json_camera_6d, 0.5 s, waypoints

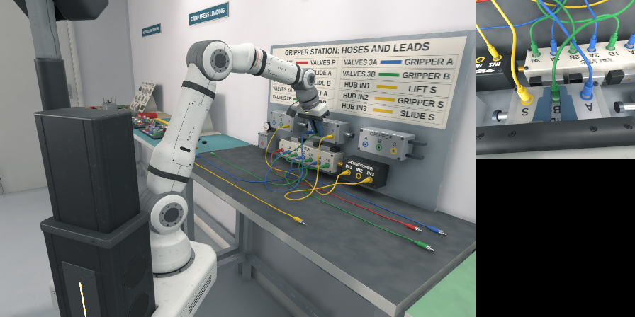R 306 -100 1097, 39 76 52, -56 -25 79, 11. Base. Camera 408, 2 -95 -30
{"arm": {"position": [0.306, -0.100, 1.097], "rotation": [-0.726, 0.605, -0.327, -0.564, -0.253, 0.786], "gripper": 0.011}, "base": [0.000, 0.000, 0.000]}

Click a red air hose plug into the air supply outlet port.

{"arm": {"position": [0.297, -0.104, 1.089], "rotation": [-0.725, 0.606, -0.328, -0.566, -0.254, 0.784], "gripper": 0.026}, "base": [0.000, 0.000, 0.000]}
